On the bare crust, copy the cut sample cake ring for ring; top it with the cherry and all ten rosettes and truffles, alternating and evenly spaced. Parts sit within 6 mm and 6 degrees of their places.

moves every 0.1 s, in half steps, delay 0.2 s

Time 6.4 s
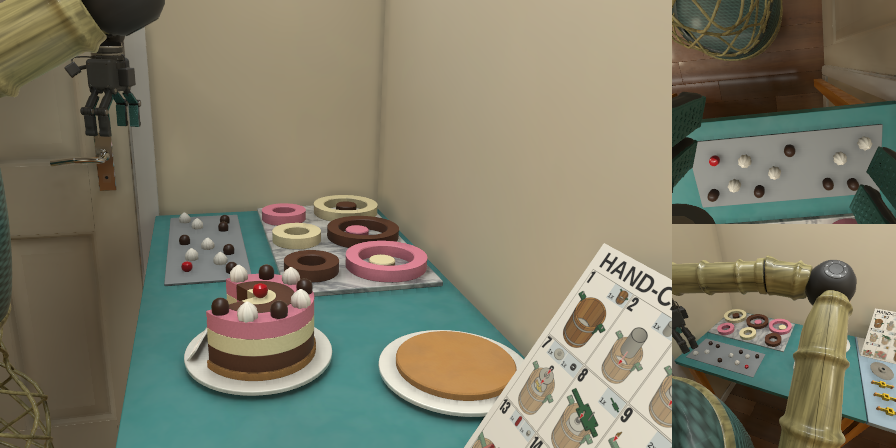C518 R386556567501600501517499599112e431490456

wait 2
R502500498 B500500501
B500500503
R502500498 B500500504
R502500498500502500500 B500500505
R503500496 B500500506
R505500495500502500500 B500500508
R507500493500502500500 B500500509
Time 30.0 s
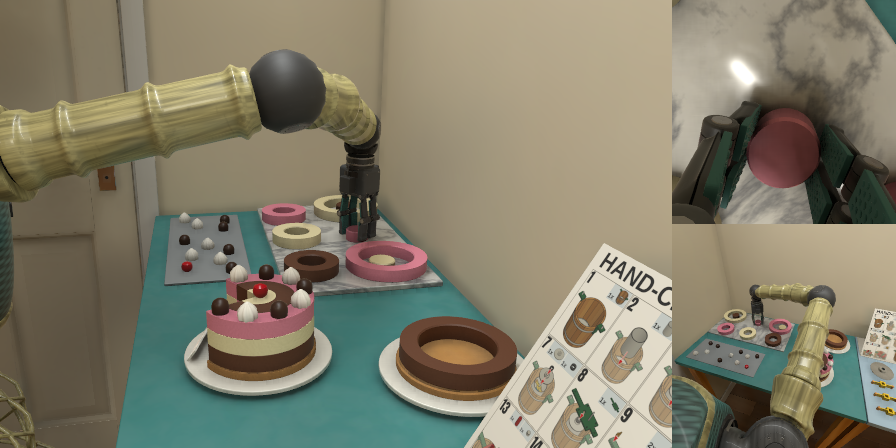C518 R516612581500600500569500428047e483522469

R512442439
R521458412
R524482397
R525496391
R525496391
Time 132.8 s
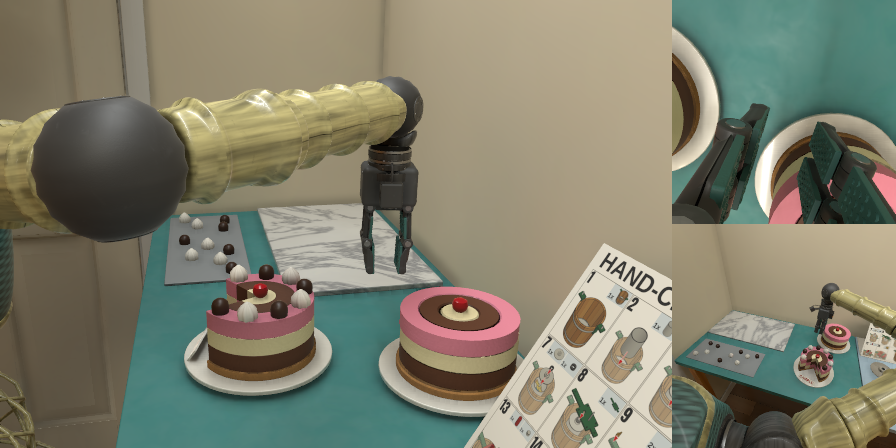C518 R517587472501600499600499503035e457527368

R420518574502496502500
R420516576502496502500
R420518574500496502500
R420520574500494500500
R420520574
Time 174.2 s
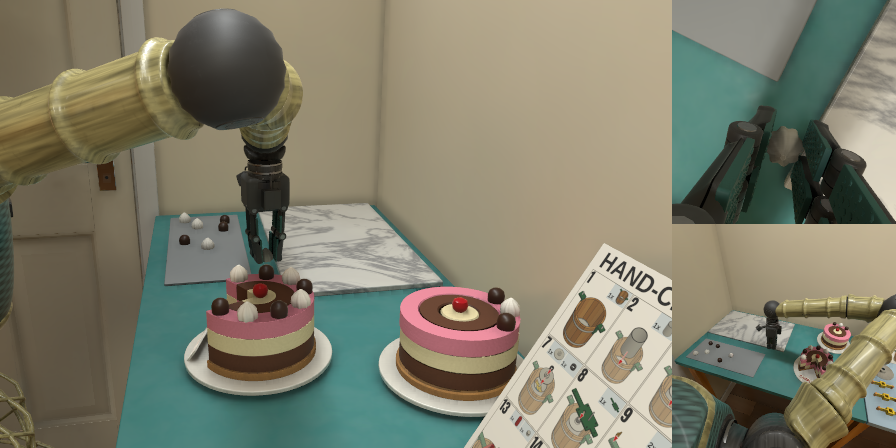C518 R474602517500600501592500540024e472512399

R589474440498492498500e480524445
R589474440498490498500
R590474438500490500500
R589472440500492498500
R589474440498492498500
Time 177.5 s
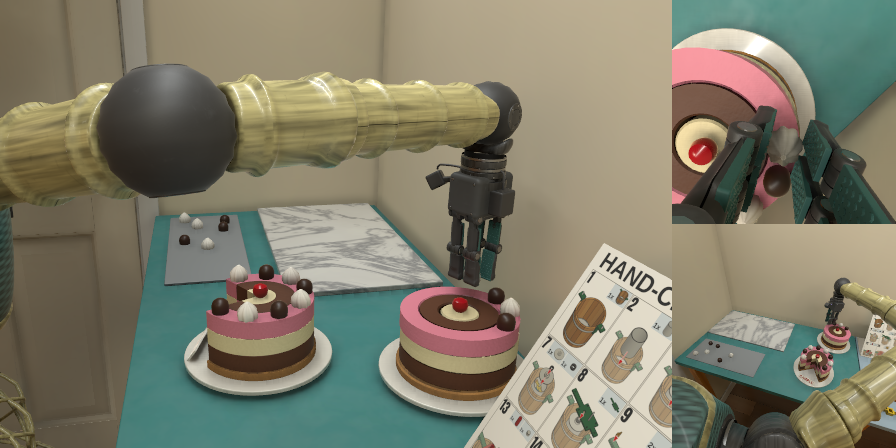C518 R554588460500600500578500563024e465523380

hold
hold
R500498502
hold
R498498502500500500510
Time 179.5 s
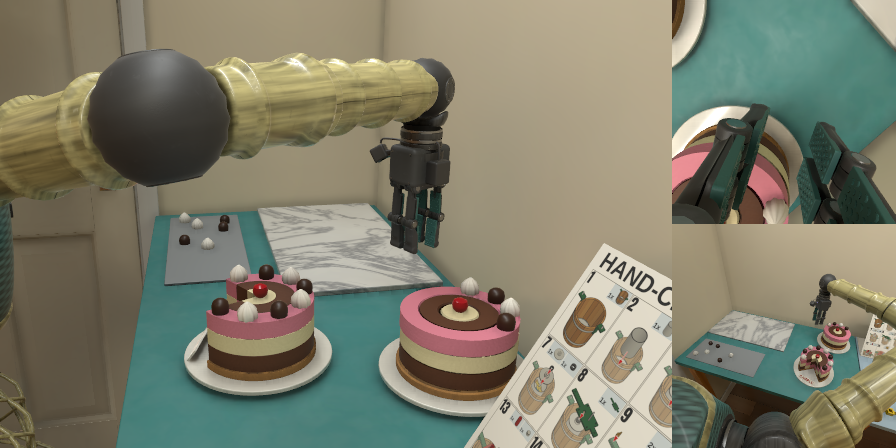C518 R529581480501600500578500563034e464518380

R415516569
R417516569
R417516569e516490534
R415516569e517488538
R415518569e516482542
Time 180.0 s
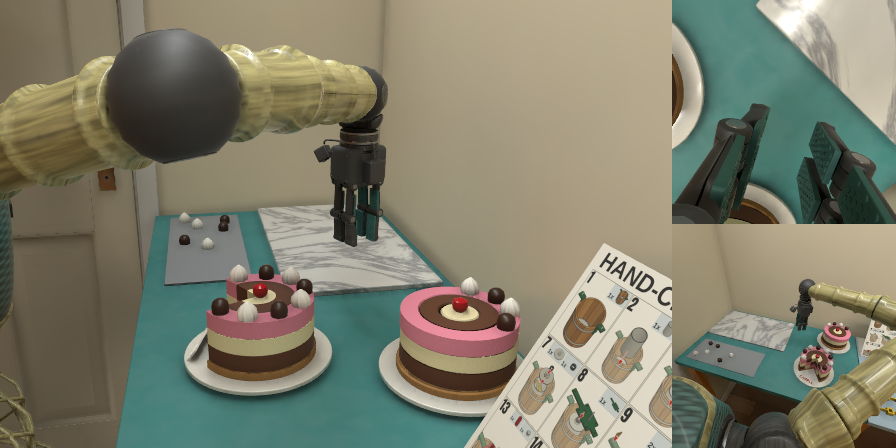C518 R504585501501600500578500563034e466514387

R417518569e518480552
R417516569e519484557
R417516569
R415518569
R415518571500500502500
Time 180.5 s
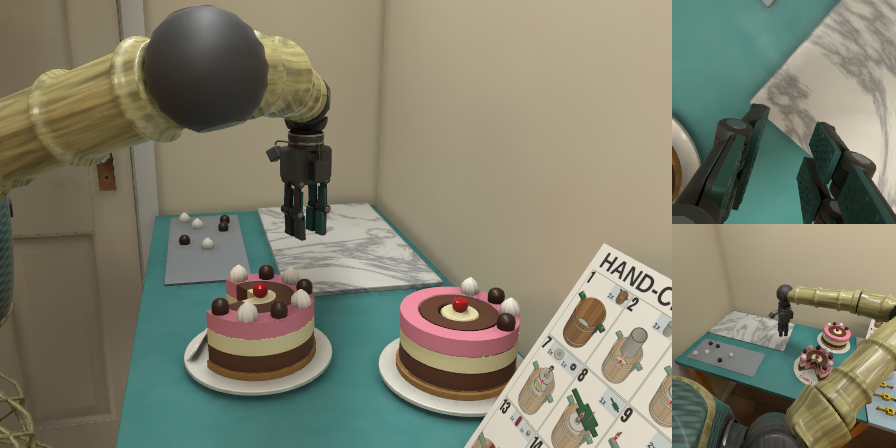C518 R482590519501600500578500563034e471509400

R415516571
R417516571
R417516569
R415518569e513486588
R417518569e511488592
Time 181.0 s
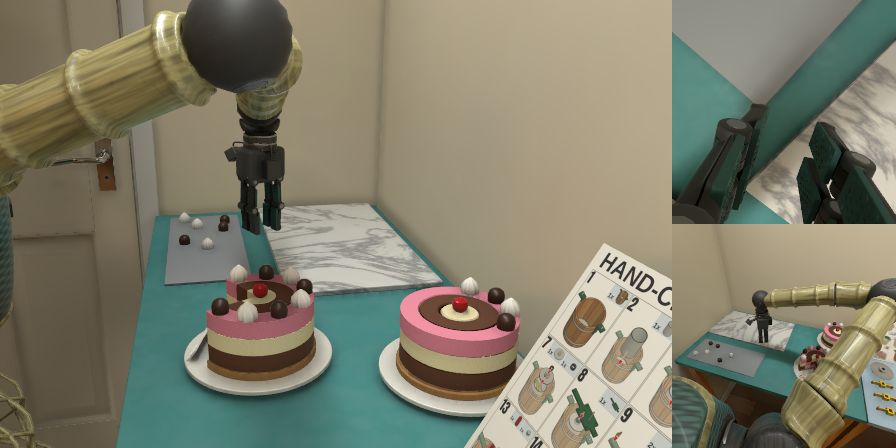C518 R459594538500600500578500563034e475501423

R417516569e503484596
R415518571e500488602
R417518571e498490604
R419516572e494490605
R419516568e490494604
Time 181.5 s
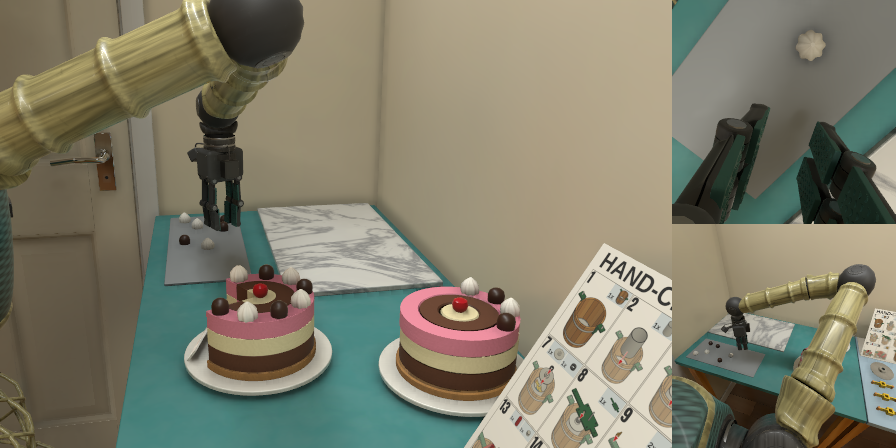C518 R439599555500600500578500563034e476497450

R422518564e487498599
R434520554e485502587
R449522543e488506569
R466520530502500500500e492508549
R478516518e493508533
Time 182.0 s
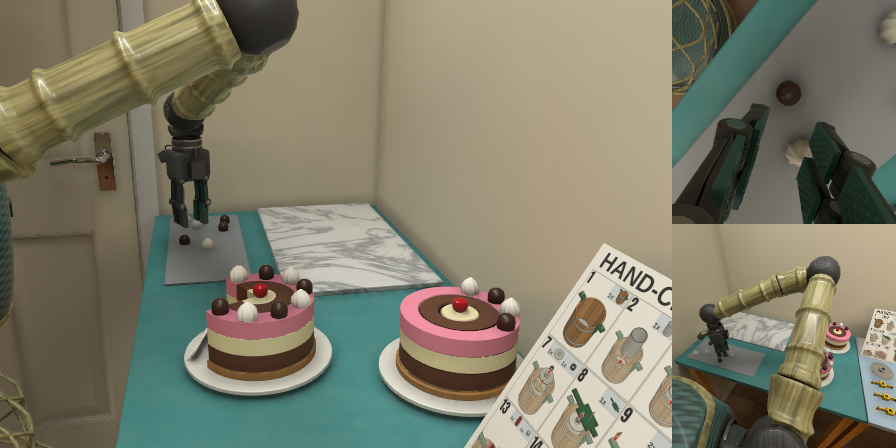C518 R420604571500600500578500563034e472496475

R488508508e500508512
hold
R500500500
hold
hold
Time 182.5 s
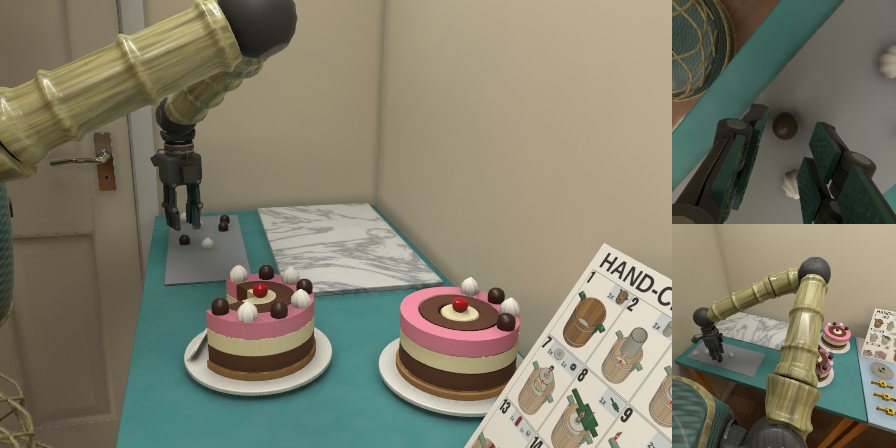C518 R417606573500600500578500563034e472498479

hold
R500500498
hold
R502500500
hold
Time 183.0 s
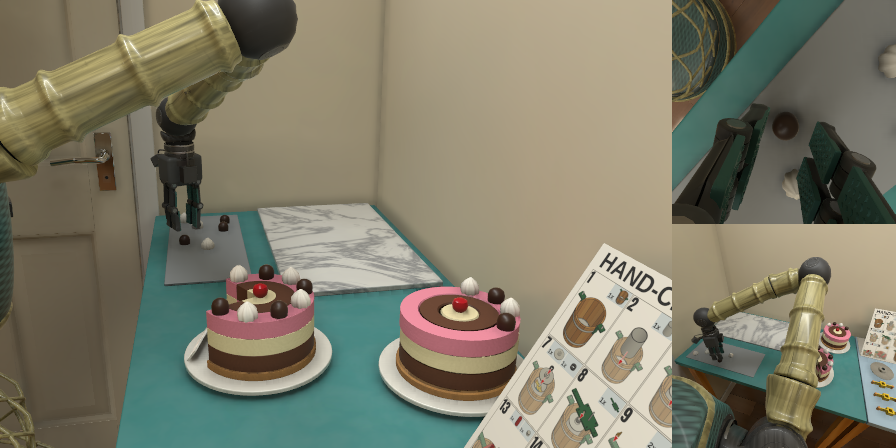C518 R417606573500600500578500563034e472498479

R500500500
hold
R498508502
R497520504
R497530504
R497534504
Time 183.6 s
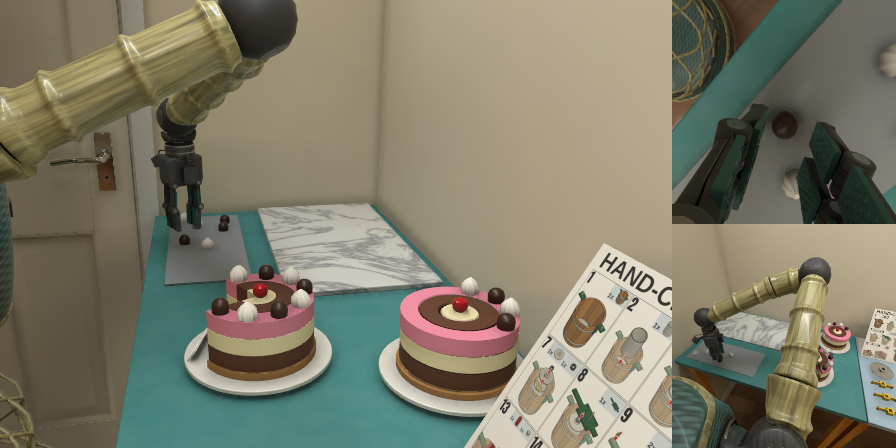C518 R417608573500600500578500563034e472499480

R498530502
R500522500
R500512500
hold
hold
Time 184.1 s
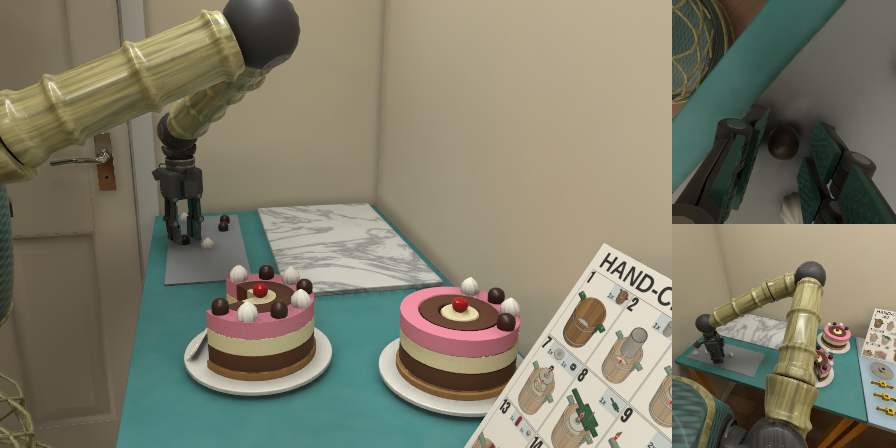C518 R417615574500600500578500563035e473502483

R498500500500500500485
hold
R500500500
R500500500500500500495
hold
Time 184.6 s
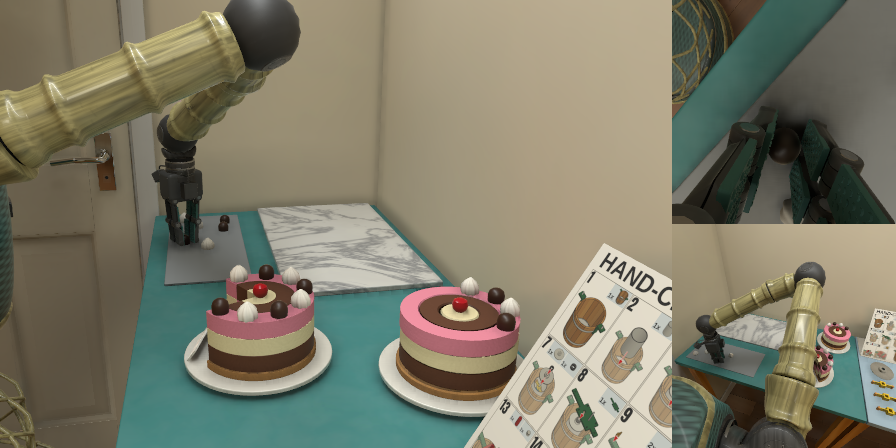C518 R417615574500600500578500563022e473502483

hold
R500498500
R500482500
R502462498
R515444485500498500500
R532438470498494500500
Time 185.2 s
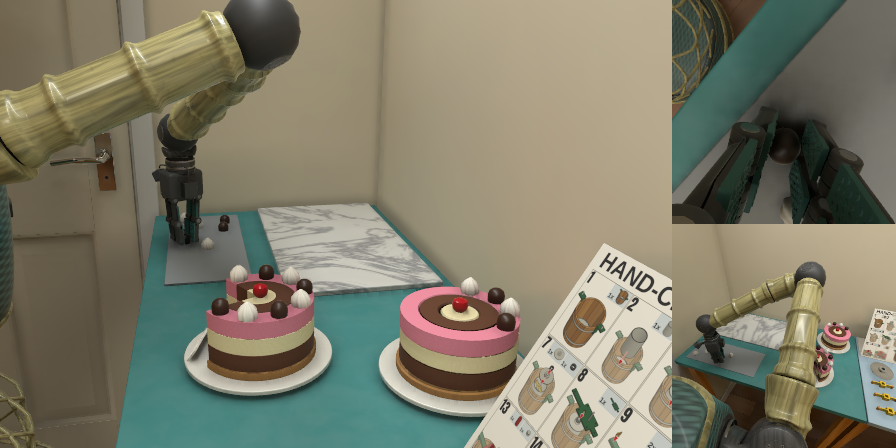C518 R417612574500600500578500563022e473500481

R557454450500490500500
R574474435500488500500
R581484428500486500500
R581484428498486500500
R579484428498486500500
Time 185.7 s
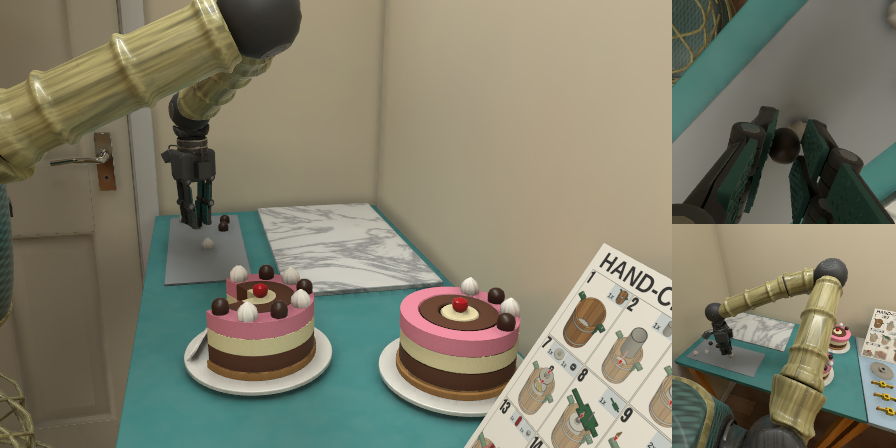C518 R431601561500600501572500569022e476498456

R579484430498486500500
R581486428498486498500
R581486428498486498500e497524400
R581484428498486500500
R581484428498488500500
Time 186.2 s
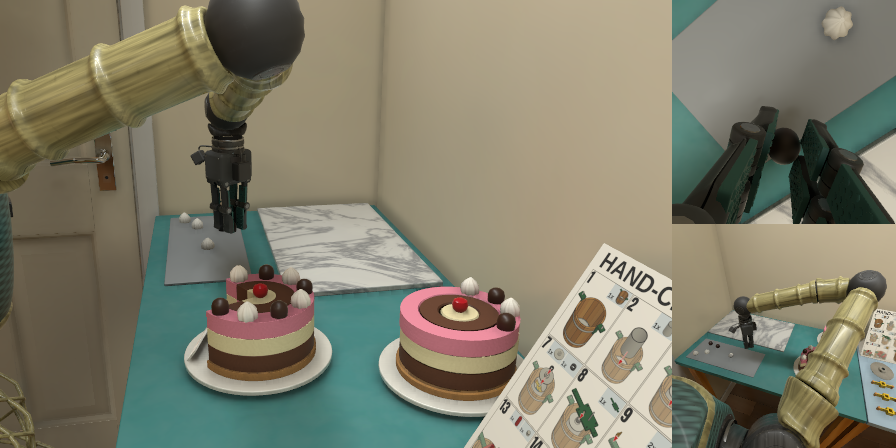C518 R453597542500600501562500578022e477503426

R581484430498488500500
R581484430498486498500
R581482430500486498500
R581482428500486500500
R581484428498486500500
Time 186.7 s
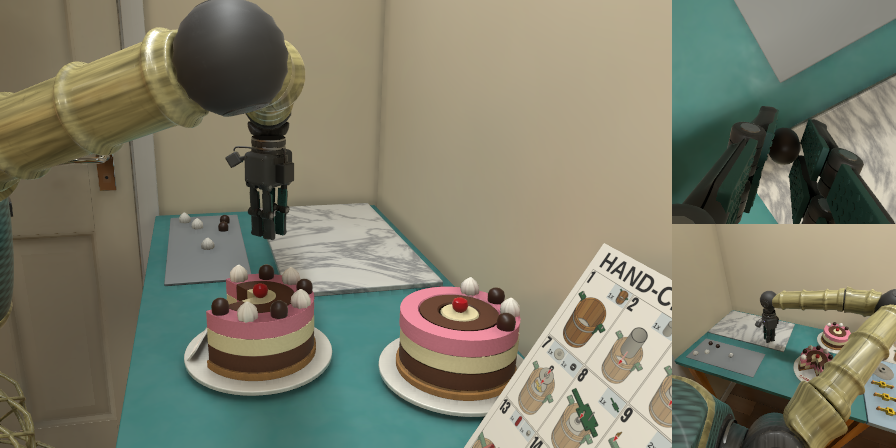C518 R475592522500600501552500585022e472510402

R581484430498486498500e480530437
R581484430498486498500
R581484430498486498500
R581482430498486498500
R581482430498486500500
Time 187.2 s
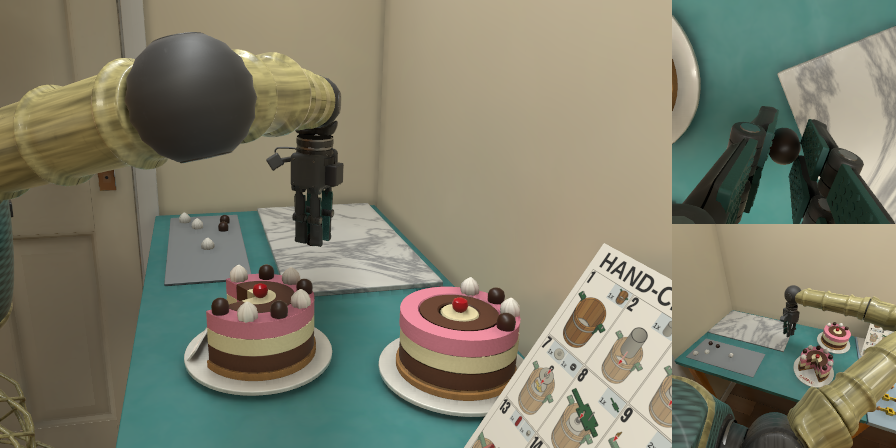C518 R499588500500600501539499592022e466518385

R581484430498488500500
R583484431500488498500
R583482431500486498500
R581482430498486498500
R579484432498486498500
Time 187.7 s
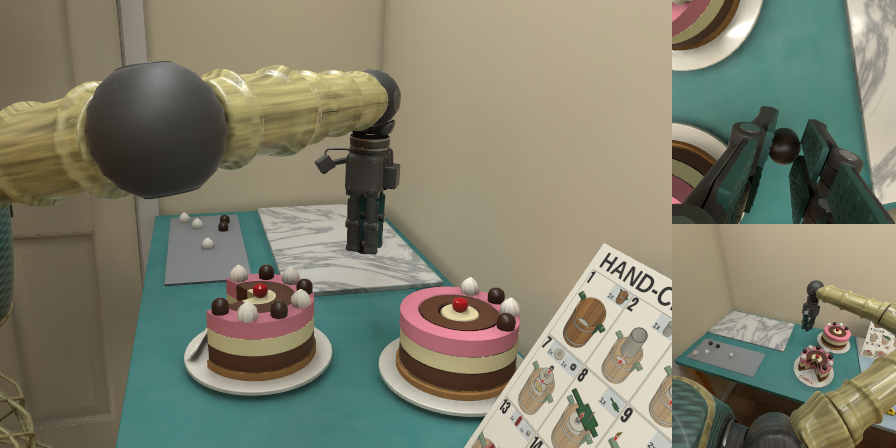C518 R519584482499600501528499596022e462522376

R576486435498488498500
R566494444498490498500
R552502455498492498500
R536508470
R522510484e504512501
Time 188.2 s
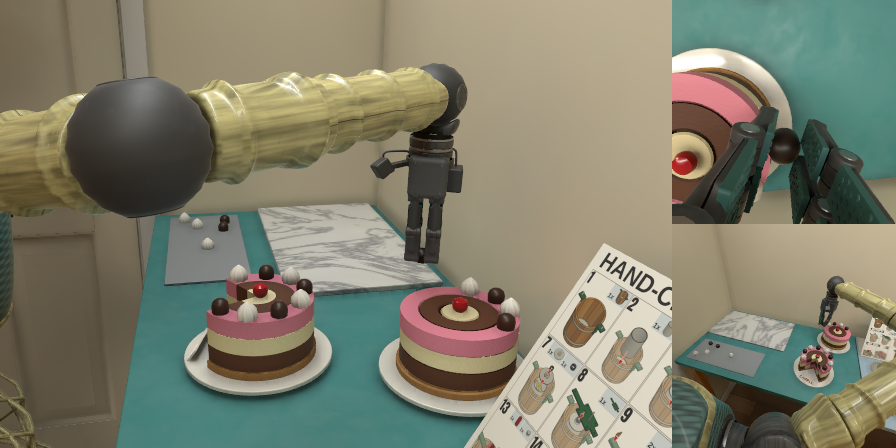C518 R539581465499600501517499599022e461524373

R509506494
hold
hold
hold
hold
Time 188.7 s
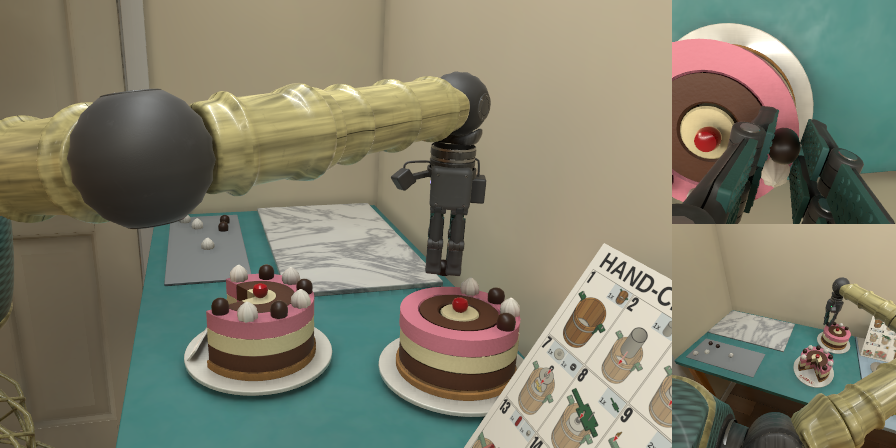C518 R543583461500600500516500599022e461526373

hold
hold
R497498504
hold
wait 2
R500510500
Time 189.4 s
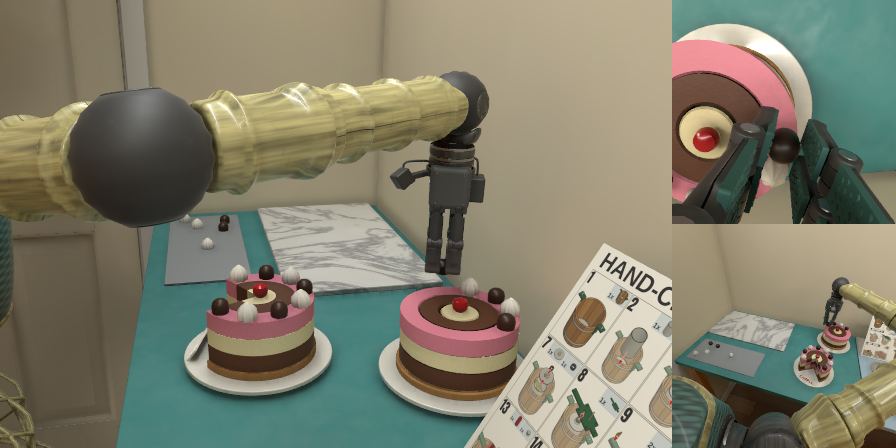C518 R543583461500600500516500599022e461526373

R500520500
R500526500
R500526500
R498520502
R498512502
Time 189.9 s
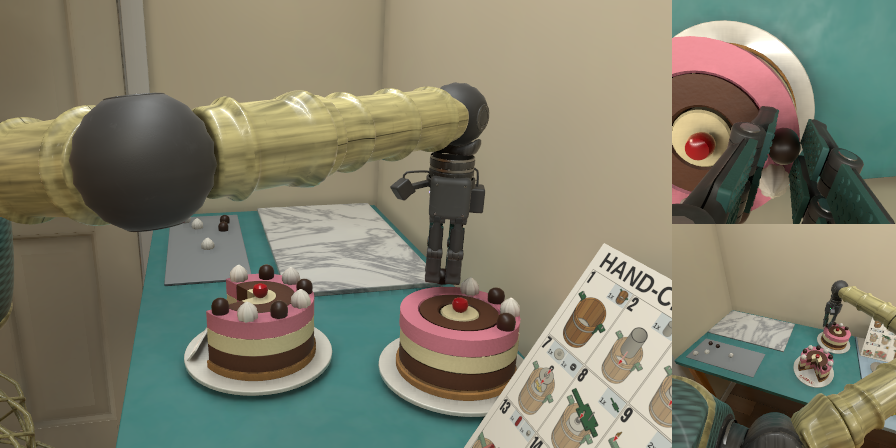C518 R543589461500600500516500599022e461527373

R498506502
hold
hold
hold
R500498502500500500510
R500498502500500500509
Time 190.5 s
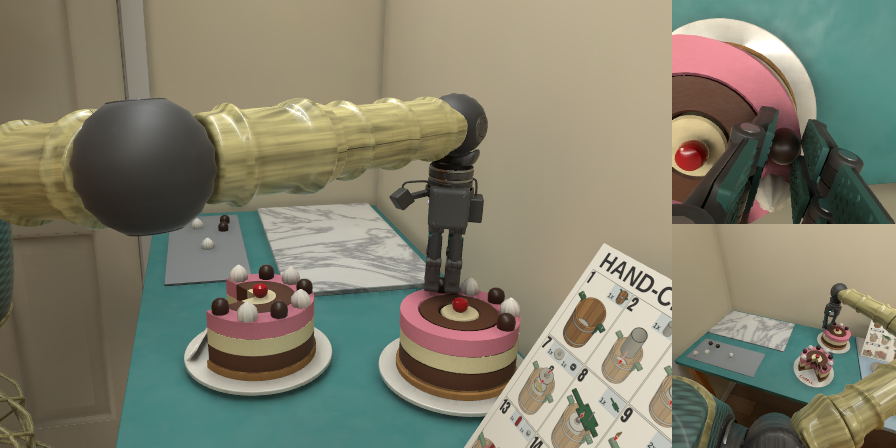C518 R543591461500600500516500599022e461528373

hold
hold
R498488500
R498470500
R492450509500502500500
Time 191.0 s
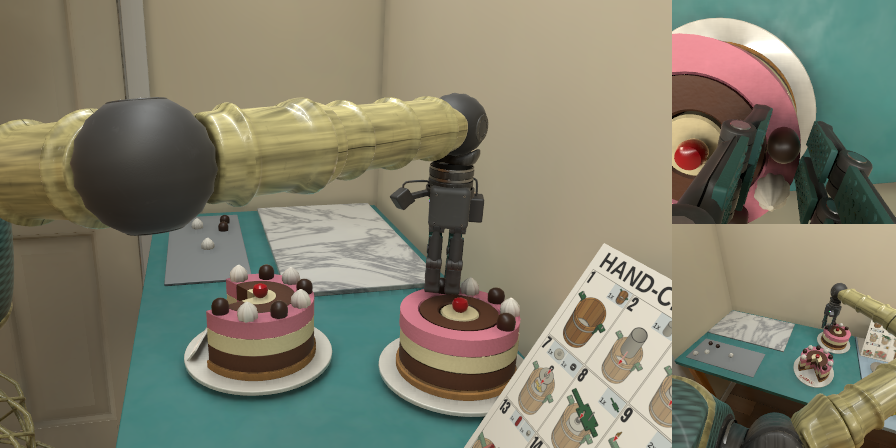C518 R543590461500600500516500599031e461527373

R480434519500508500500
R462444537498518500508
R440478556498530502500
R430504566500536502500
R428516567500536500500
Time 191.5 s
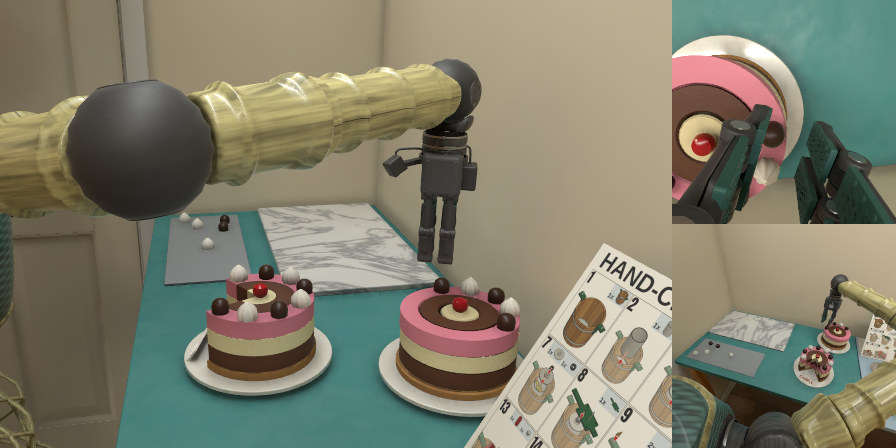C518 R535578469500600500529500596039e461523374

R428518567500536500500
R427516569500538502500
R427516571500538502500
R427516569500536500500e515488529
R427516569502536500500
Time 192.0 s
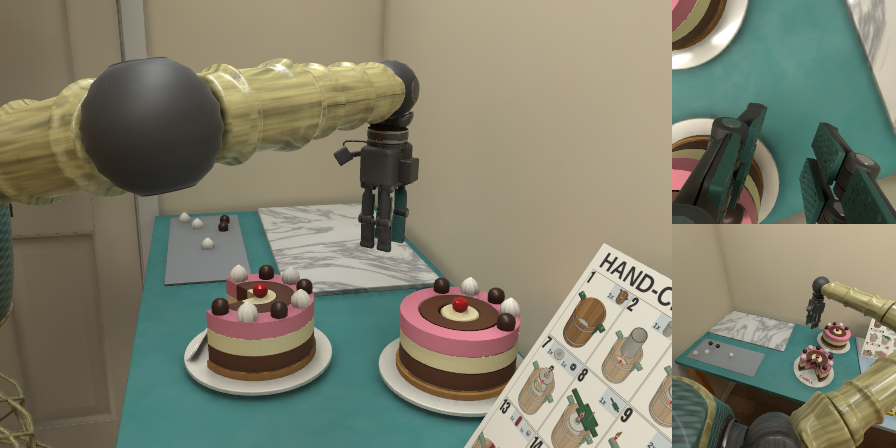C518 R518582485500600499558500582039e464519380

R427518569502538502500
R427518569500538502500
R427516569500536500500
R425516569502536500500
R425516569502538500500
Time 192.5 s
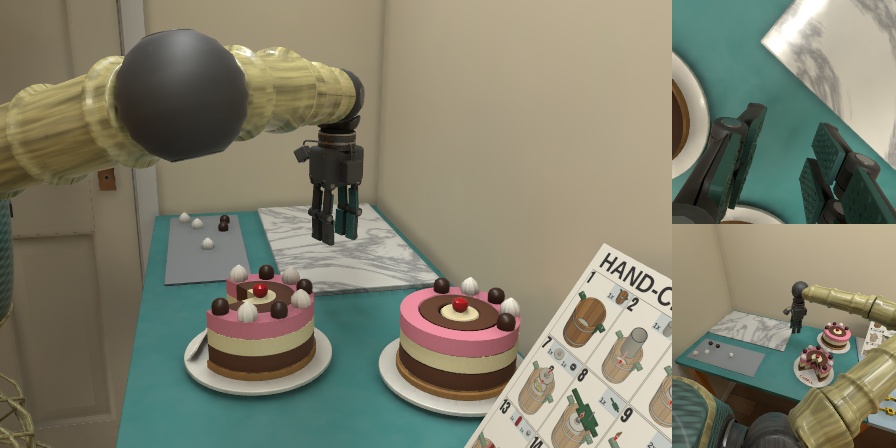C518 R498587504500600499582500557039e468513391

R427516569500538500500e519476561
R429516572500536500500e520480565
R427518571502536502500
R428518567502536502500
R428516567502536500500
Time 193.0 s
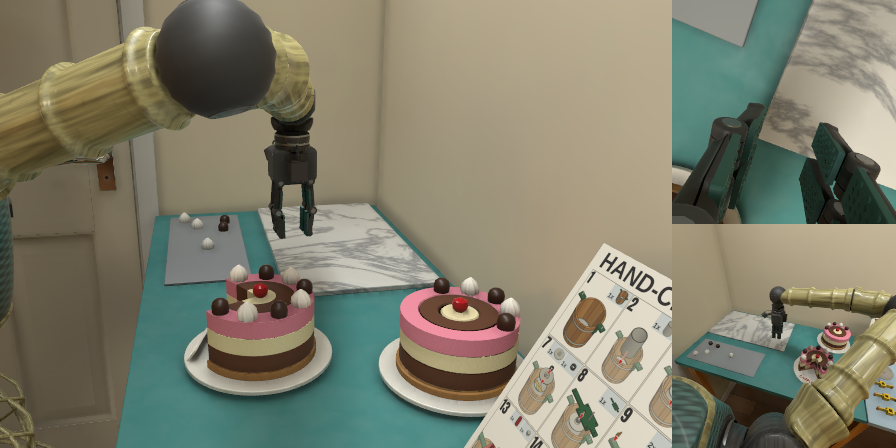C518 R476592525500600499598500522039e473506409

R427516569500538500500
R427516571500538500500
R429516570502536500500
R427516569502536500500e503482590
R427518569502538500500
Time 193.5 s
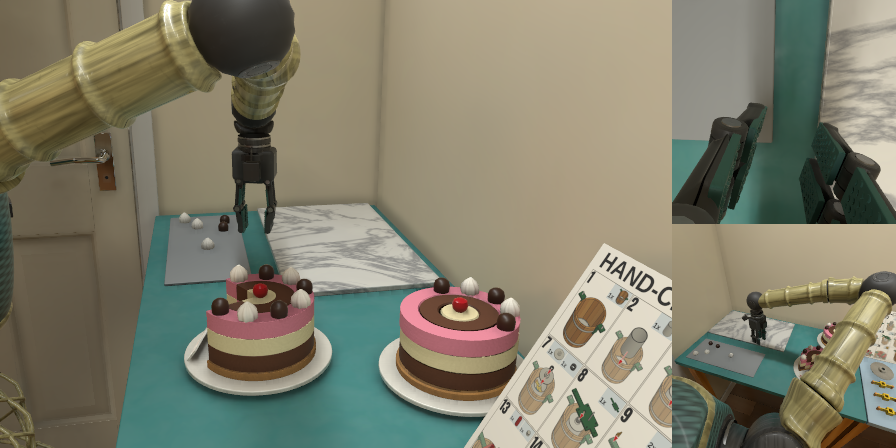C518 R459596542500600499600500490039e475497433

R429518570500536500500
R432516568500534500500
R437518559502530500500
R448520549502524500500
R462520535502516500500
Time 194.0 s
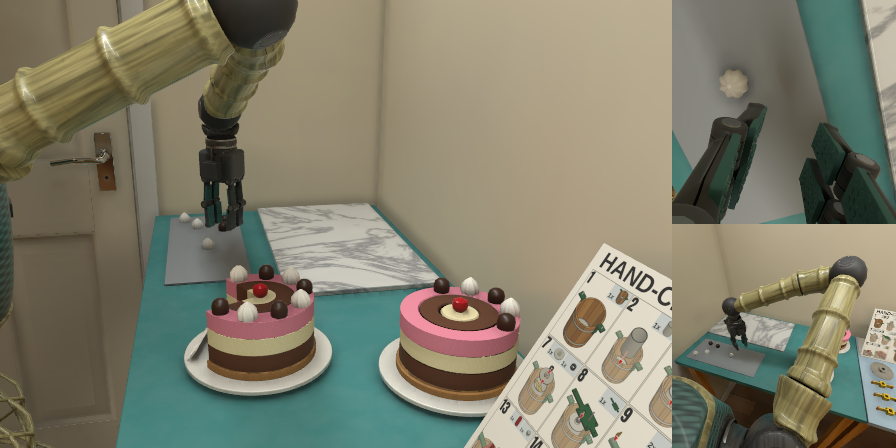C518 R440601560501600499591499458039e473492459

R475518524502508500500
R485514513
hold
hold
hold
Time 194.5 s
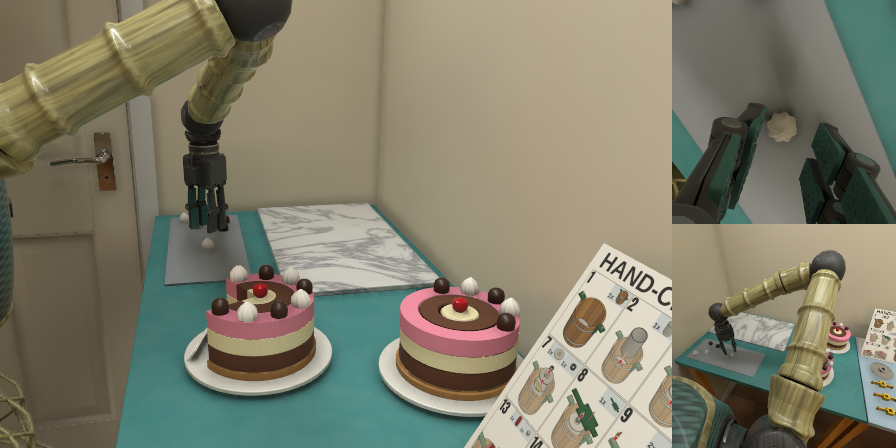C518 R432605568500600500586500449039e471492469

hold
hold
hold
R500500498
hold
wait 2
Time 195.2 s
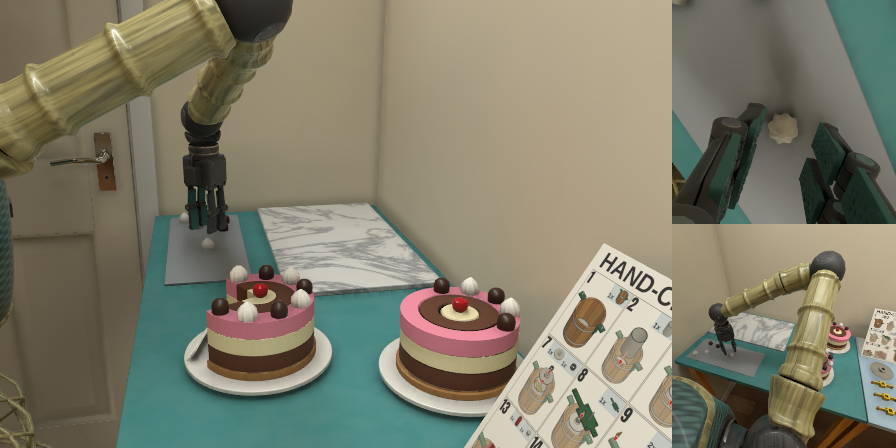C518 R432605567500600500586500449039e471492468

R498514498
R499530496
R498538498e510524512
R498536500
R498530500
R498520500
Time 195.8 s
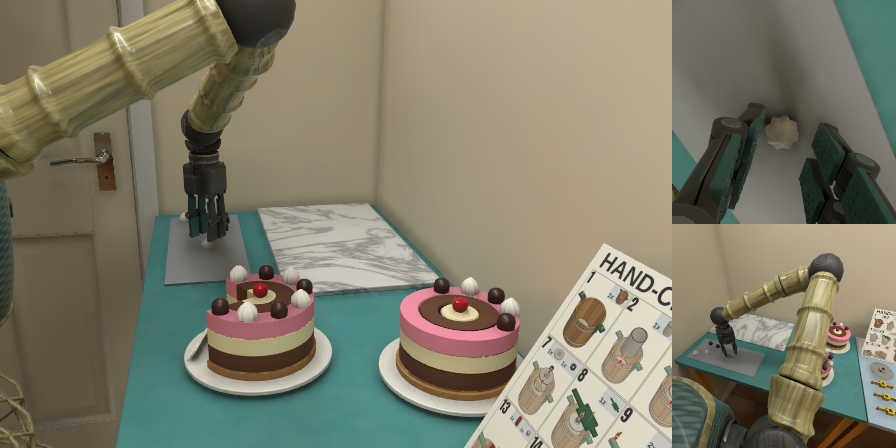C518 R432612567500600500586500449039e473496471

R500510500
hold
hold
R498500500500502500484
hold
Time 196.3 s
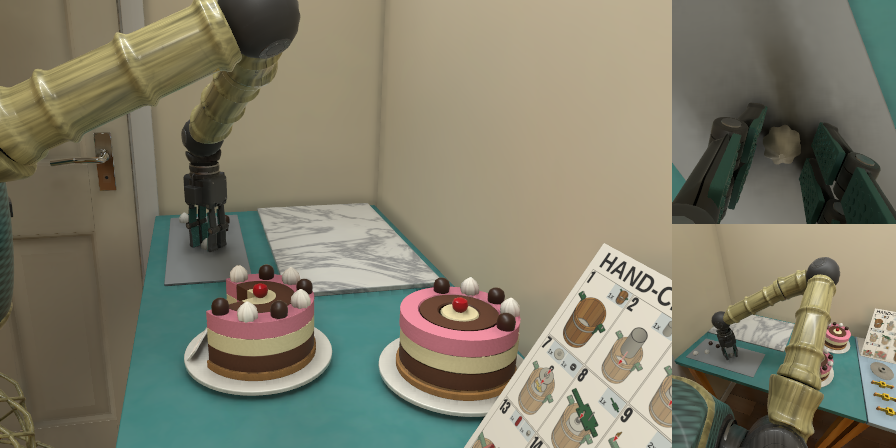C518 R432615567500600500586500449039e473497472

hold
hold
R502498498
R513494488500500500496
R526490472500502500500
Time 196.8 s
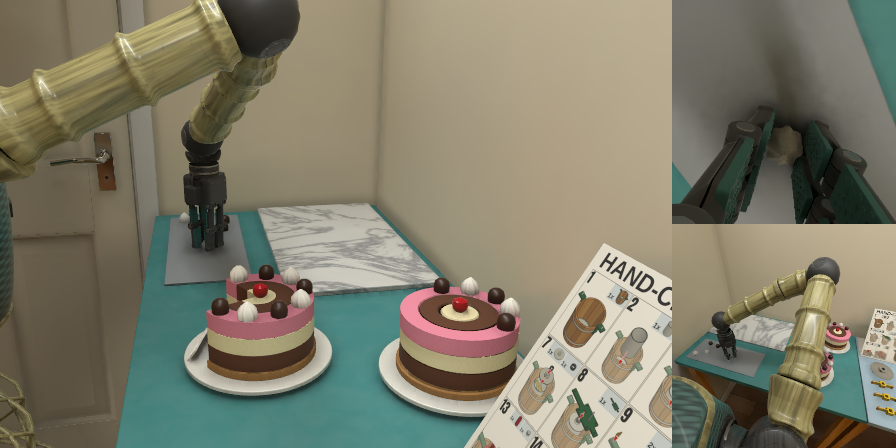C518 R432615567500600500585500448025e473497471

R542484451500504500500
R557478436498506500500
R567474428498506500500
R570476424500506500500
R570474424500506500500
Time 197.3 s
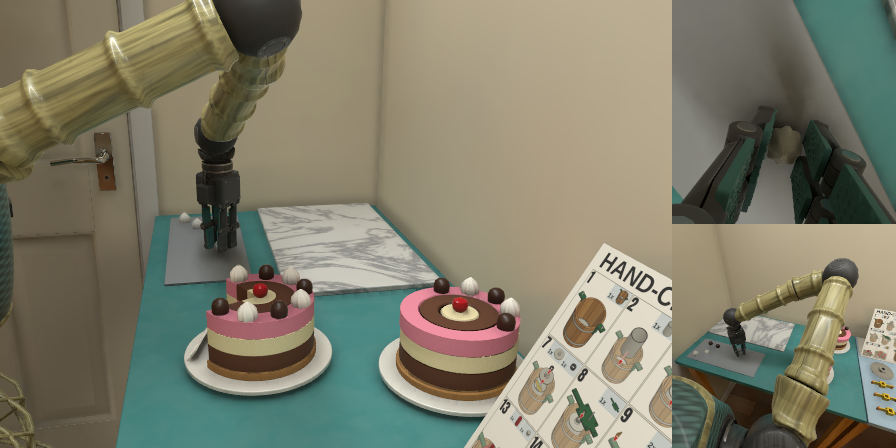C518 R446610551500600500583500444024e475496452

R570474422498506500500
R572474424498506500500e492514395
R572476424498506500500
R572474424498506500500
R572472424498508500500
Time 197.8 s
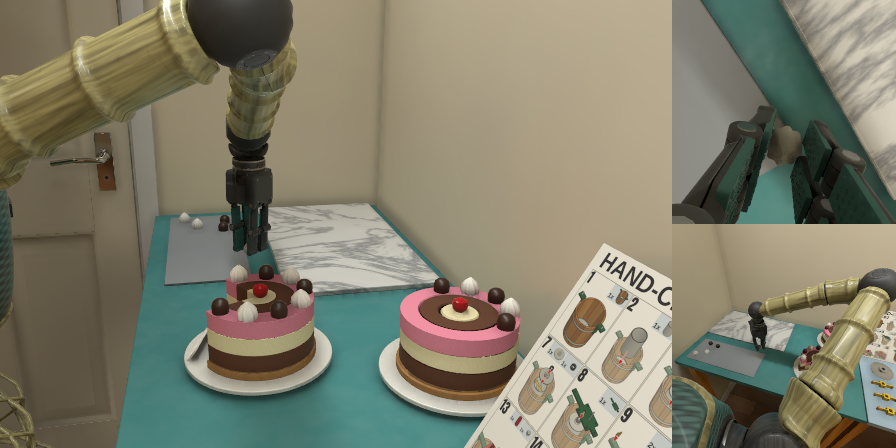C518 R464604532500600501580501440024e473499421

R570474422498508500500
R570474422498506498500
R572474424498506498500
R572472424498506500500
R572474424498506500500e477532428
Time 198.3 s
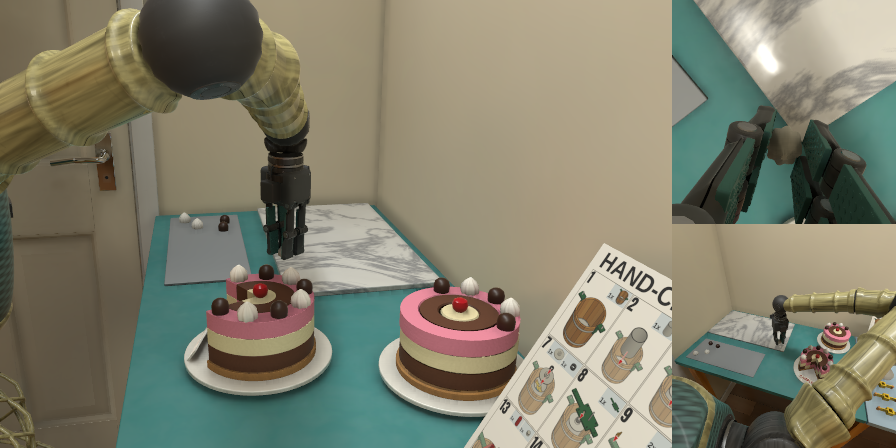C518 R485596508500600501576501435024e467504396

R572474424498506500500
R572474422498508500500
R572472424498508498500
R572472424498506498500
R572472424498506500500
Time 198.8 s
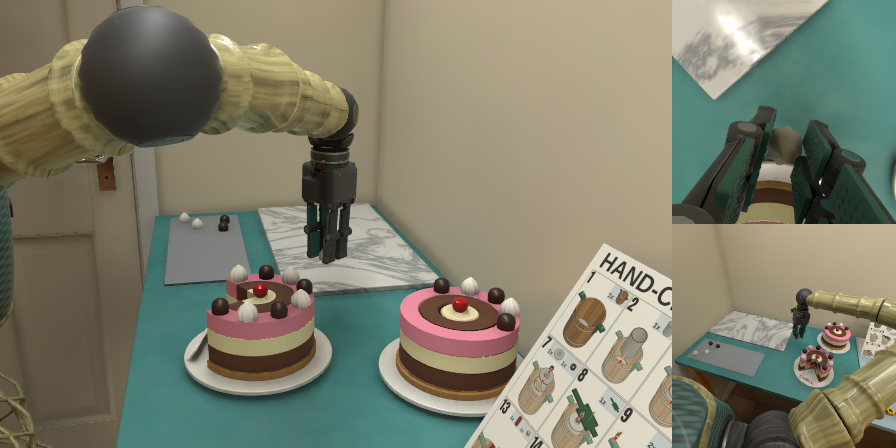C518 R503590489500600501572501430024e460512378

R572472424498506500500
R572472424498506498500
R572474426498506498500
R567478430498506500500
R559486440498506500500
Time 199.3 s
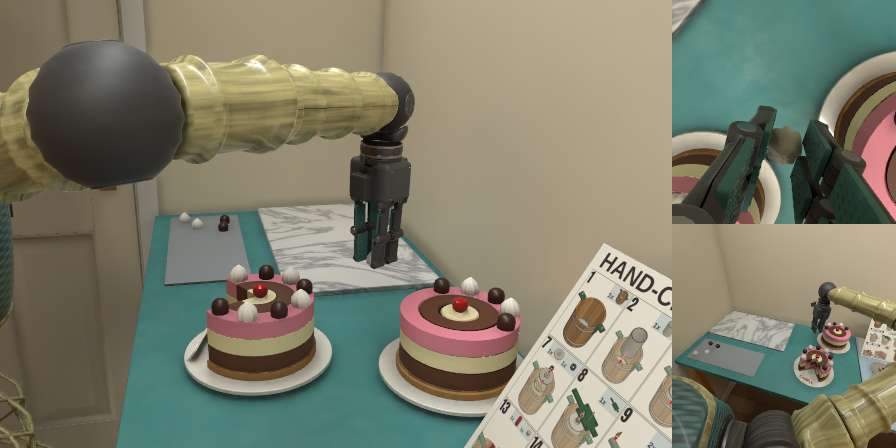C518 R524583466499600501568501426024e455518368

R548496450498504498500
R533504466
R518508481
R507504493
R502500498
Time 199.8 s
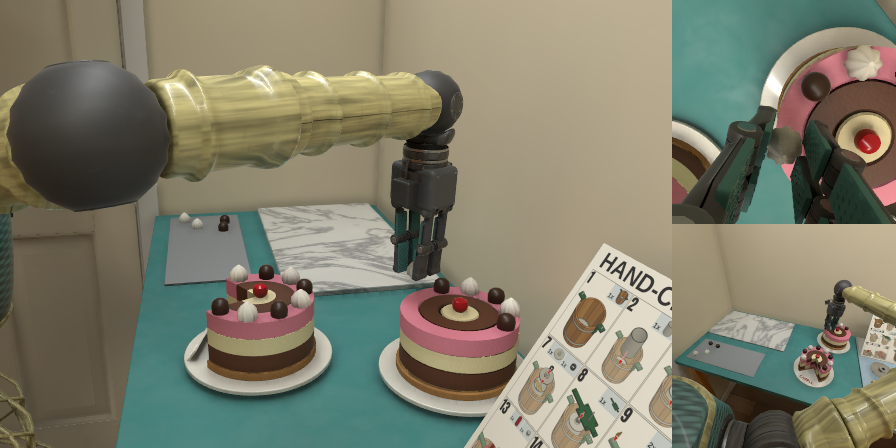C518 R533583456500600500566500425024e454521366

hold
hold
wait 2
R497498504
hold
hold
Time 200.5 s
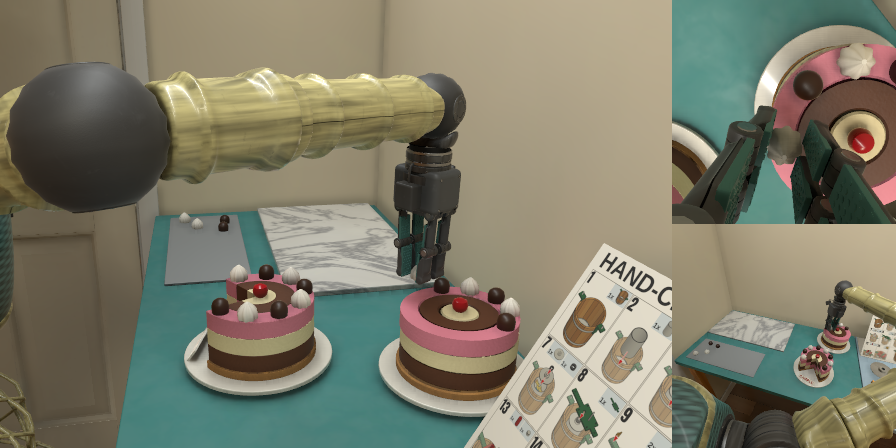C518 R534583455500600500566500425024e454521366

R500498502
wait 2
R498508502
R498520502
R500528500
R500526500
R500520502
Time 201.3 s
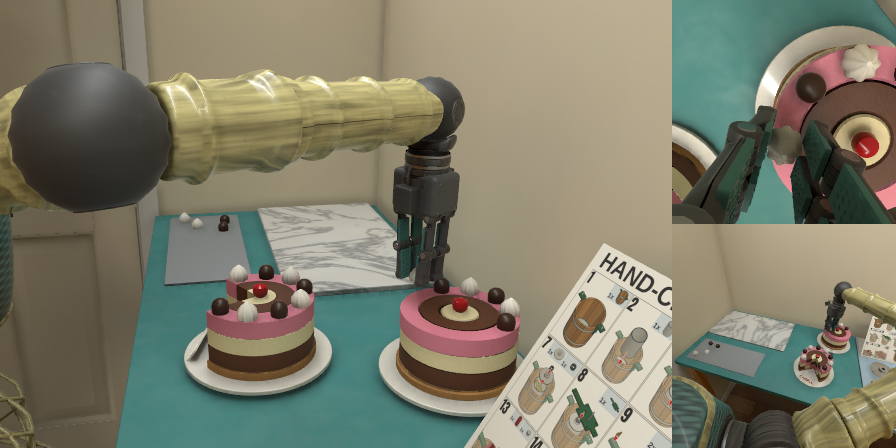C518 R534587456500600500566500425024e454521366

R500512502
R498506502
hold
hold
hold
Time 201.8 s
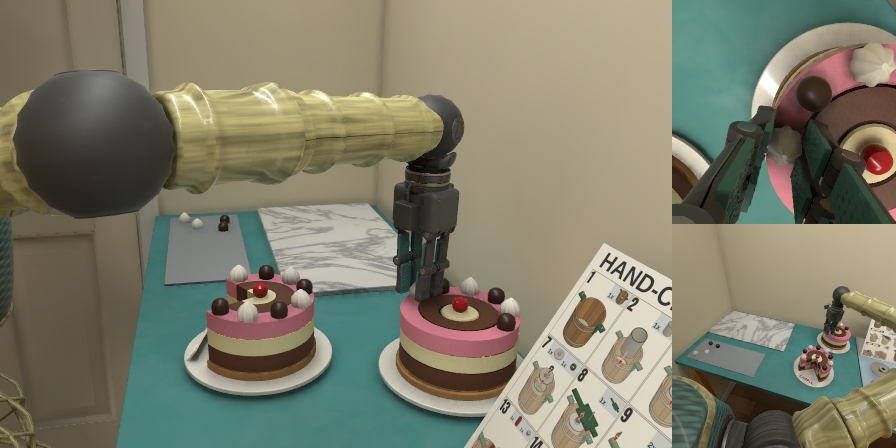C518 R534591456500600500566500425024e454522366

R500498502500502500510
hold
R498498502500500500500
hold
R498488500
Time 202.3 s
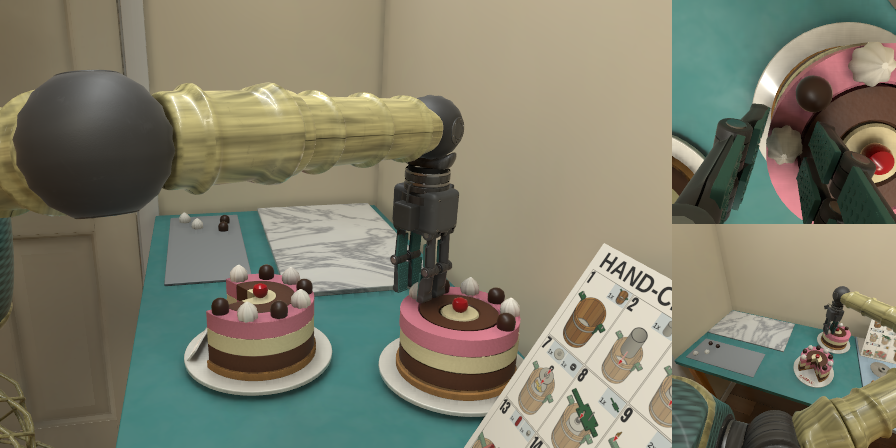C518 R534591456500600500565500424034e455522366

R500470500
R494450509
R486432522500498500500e501486506
R470442541500496500500e504480513
R452476568500492500500e510474522
